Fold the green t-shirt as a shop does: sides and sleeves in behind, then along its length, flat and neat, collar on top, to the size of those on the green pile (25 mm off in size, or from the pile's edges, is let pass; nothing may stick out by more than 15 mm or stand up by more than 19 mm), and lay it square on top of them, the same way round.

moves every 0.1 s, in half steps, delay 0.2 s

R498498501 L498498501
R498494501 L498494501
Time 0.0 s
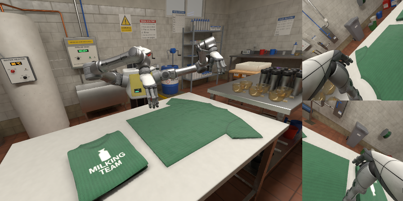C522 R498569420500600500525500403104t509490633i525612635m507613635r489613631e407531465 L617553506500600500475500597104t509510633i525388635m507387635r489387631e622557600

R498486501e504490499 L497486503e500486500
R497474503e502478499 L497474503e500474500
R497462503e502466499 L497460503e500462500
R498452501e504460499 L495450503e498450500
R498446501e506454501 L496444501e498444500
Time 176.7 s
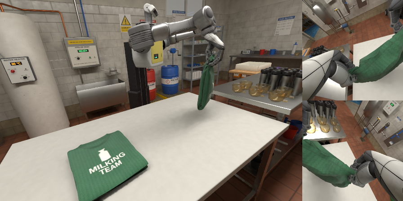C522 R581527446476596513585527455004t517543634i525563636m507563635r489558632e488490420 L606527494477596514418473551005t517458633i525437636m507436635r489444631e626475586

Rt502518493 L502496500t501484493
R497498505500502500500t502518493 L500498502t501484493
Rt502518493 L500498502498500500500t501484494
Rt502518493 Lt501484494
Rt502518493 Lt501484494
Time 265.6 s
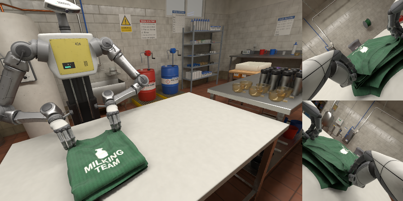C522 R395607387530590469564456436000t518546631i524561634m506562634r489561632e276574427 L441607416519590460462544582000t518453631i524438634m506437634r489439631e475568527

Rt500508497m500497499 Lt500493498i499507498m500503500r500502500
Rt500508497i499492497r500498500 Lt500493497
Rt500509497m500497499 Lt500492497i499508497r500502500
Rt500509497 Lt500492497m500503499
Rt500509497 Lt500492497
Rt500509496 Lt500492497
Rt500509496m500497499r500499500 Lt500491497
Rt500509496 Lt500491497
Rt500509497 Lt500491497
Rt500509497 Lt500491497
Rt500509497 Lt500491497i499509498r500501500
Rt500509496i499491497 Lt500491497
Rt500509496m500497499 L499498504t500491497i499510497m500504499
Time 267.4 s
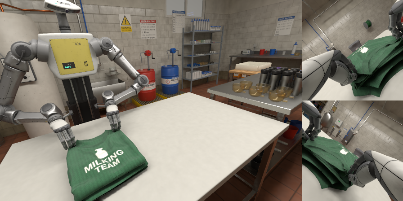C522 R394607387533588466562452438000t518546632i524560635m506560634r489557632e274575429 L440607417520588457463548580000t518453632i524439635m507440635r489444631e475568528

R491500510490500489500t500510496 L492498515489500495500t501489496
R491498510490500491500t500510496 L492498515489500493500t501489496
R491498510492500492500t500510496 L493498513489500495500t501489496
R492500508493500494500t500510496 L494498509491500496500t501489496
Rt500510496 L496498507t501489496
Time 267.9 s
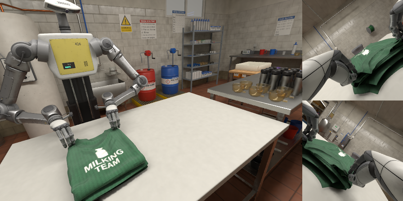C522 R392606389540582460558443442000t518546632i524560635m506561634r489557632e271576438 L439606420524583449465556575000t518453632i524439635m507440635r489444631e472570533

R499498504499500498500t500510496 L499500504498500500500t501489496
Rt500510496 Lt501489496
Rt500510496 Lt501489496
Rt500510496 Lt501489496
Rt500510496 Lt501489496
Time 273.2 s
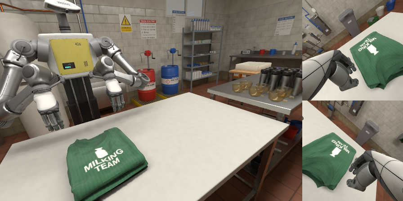C522 R394573379490599513558516420024t515531634i525570635m507571635r489571632e309564394 L447573416490599513443483580024t515469634i525429635m507429636r489429631e479557498

R497496505
hold
L500500500
hold
hold
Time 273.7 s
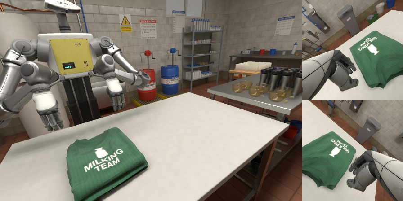C522 R394572379490598514557517420024t515531634i525570635m507571635r489571632e309564394 L447572416490598514443483580024t515469634i525429635m507429636r489429631e479557498

L500500502
hold
hold
hold
R499504504498498500500 L497504503498502500500e507494504
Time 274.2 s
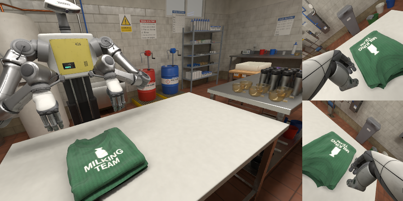C522 R394572379490598514557517420024t515531634i525570635m507571635r489571632e309564394 L447572416490598514443483580024t515469634i525429635m507429636r489429631e479557498

R498512508497496497500 L493512504497502497500e514490509
R496524516493494494500 L488524507493504496500e516490518
R495536521490494491500 L483536510489506493500e510502529
R496548524486490489500 L478550513483508492500
R496560526485488486500 L478560513482510490500
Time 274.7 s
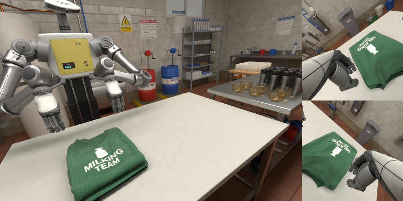C522 R394577381493599509561512421024t515531634i525570635m507571635r489571632e304566397 L445578417493599510444488582024t515469634i525429635m507429636r489429631e482556502

R494566525483486484500 L478566513480512489500
R494568525481486483500 L480566514478514489500e477540562
R493566521481486483500 L483564512476514488500e479538565
R494562517481486483500 L489562512478512489500e484528560
R495558511485492486500 L493556511484508490500e485518548
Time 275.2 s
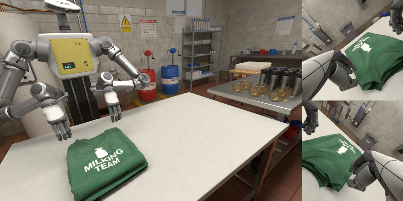C522 R393594386506600494570491429024t515531634i525570635m507571635r489571632e288572411 L440594419504600492454509588024t515469634i525429635m507429636r489428631e477565516

R496552507490498489500 L496550507487502495500e485516536
R497540503494500492500 L497540503490500498500
R498530501495500495500 L499530504494500499500
R498518501497500495500 L500516502496500499500
R498512501t500502500i500498500m500498500r500498500 L499510504496500499500t500499500i500501500m500502500r500501500
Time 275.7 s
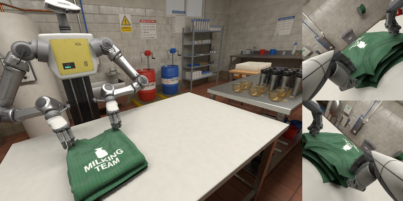C522 R393606387515598485571479433024t515531634i525570635m507571635r489571632e280575422 L440606420509598481458521588024t515469634i525429635m507429636r489428631e474569525

R500504502495500495500t500505499r500495500 L500504502493500496500t500497500r500505500
R500500502492500492500t501510498i500495499m500497499r500494500 L500502502489500493500t501492498i500504499m500503499r500506500
R501500502490500489500t501515496i499492498m500496499r500495500 L500500500487500495500t500498500i500502500m500503500r500501500
R500500502490500489500t501514495i499491497m500496498 L500498500489500495500t500499500m500501500r500502500
R500498500490500489500t500510497m500496499r500498500 L500498500489500495500t500494499i500503499m500502499r500503500
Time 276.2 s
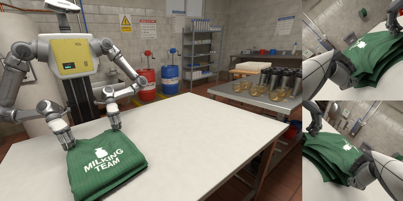C522 R393608387521596480570471434009t517540632i524565634m507567635r489565632e278576427 L440608419512596474458529586016t516464633i525432635m507432635r489433631e472571528

R500500500492500490500t499505498r500498500 L500498500487500495500t501486496i499508498m500505498r500504500
R500500500492500490500t499505499i500497499 L500500502487500493500t501486496i499508498
R500498502490500489500t499505499i500496499m500498500 L500500502487498493500t500491497m500504499r500502500e495502511
R500498502490500489500t499505499r500499500 L500498502487500495500t500494498i500505498m500503499r500502500
R500498502490500491500t499506498i499494499m500498500r500498500 L500498502489500495500t500494498r500502500
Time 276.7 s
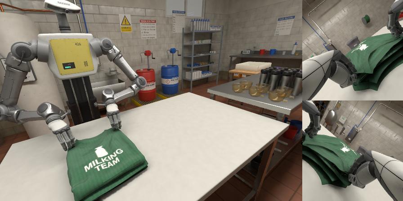C522 R394608386529592473567460437000t518547631i525562634m507563634r489562632e276578434 L440608419518592464460540582002t518454631i524437634m507437634r489437631e470572532

Rt500506498m500498500 L500500502493500496500t500494498i499506498r500502500
R500500502499500498500t500506497i499493498m500498499r500498500 Lt500494498m500502500
Rt500507497i499493498m500497499r500498500 Lt500494498
Rt500508498 Lt500493498m500503500r500501500
Rt500508498 Lt500493497i500507498
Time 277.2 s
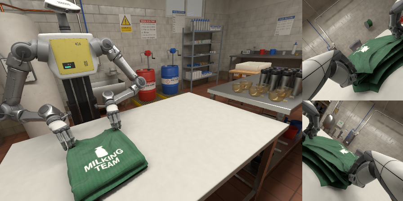C522 R394608386533589469565455439000t518546631i524561634m507561634r489559632e276579439 L440608418520589459461546580000t518454631i524437634m507438634r489440631e469572533

R500496502t500509497i499493498 Lt500493497r500501500
Rt500509496i499491497m500498499r500499500 Lt500492497i499508498m500503499r500501500
Rt500509497 Lt500492498
Rt500509497m500498500r500499500 Lt500492497r500501500
Rt500509496 Lt500491497i499508498m499503499r500501500
Rt500509496r500499500 Lt500491497m499504499r500502500
Rt500509497 Lt500491497i499509497
Rt500510497 Lt500490497
Rt500510496 Lt500489496i499509497m500504498
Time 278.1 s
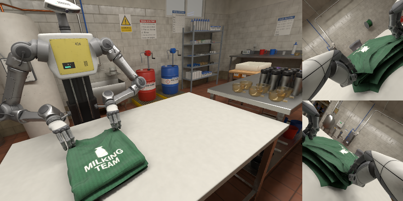C522 R394607386533589469565455439000t518547632i525562635m507559634r489557632e276579438 L440607419520589459461546580000t518455632i525438635m506440635r489443631e469572533

Rt500510496i498490497m499498499r500499500 Lt500489496r500501500
Rt500510496 Lt501489496
Rt500510496 L499496504t501489496
Rt500510496 Lt501489496i498509497
Rt500511496 L497498503t501489496
Rt500511496 Lt501489496m500504499
Rt500511496 Lt501489496
Rt501511496m500498500 Lt501489495i499510496m500505498r500501500
R497498503498500500500t501511496r500499500 Lt501488495
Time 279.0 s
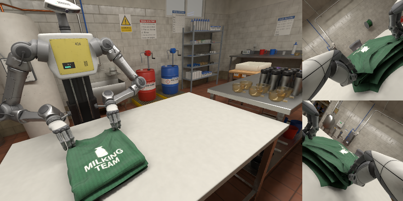C522 R394608386533589469565455439000t518547633i524562636m506558633r489556632e276578438 L440607419520589459461546580000t518454633i525438635m506441635r489444631e469572533

R497498505t501511495i499489496 L499498504498500500500t501488495
R494498507497500497500t501511495m500498499e494500509 L497498505496500499500t501488496
R492496508496500493500t501511495e492500519 L496496509493500496500t501488496
R489496512494500492500t501511496 L493496511491500496500t501488496
R489496514492500492500t501511496 L493496511491500496500t501488495
R491496512492500492500t501511496 L495496511491500496500t501488495
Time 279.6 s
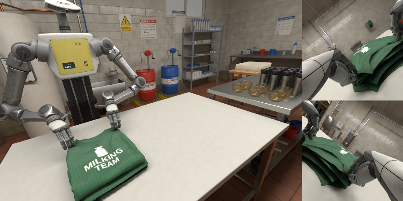C522 R393607387536587467564451440000t518547632i525561636m506558634r489555632e274579443 L440607420521587456462549578000t518454633i525439635m506441635r489445631e468573536

R491496512492500492500t501511496 L495496511491500496500t501488495
R491498510493500494500t501511496 L496498509491500496500t501488495
R494498509497500495500t501511496 L497498505t501488495
R495498505499500498500t501511496 L497498503t501488495
Rt501511495 L498498501498500500500t501488495
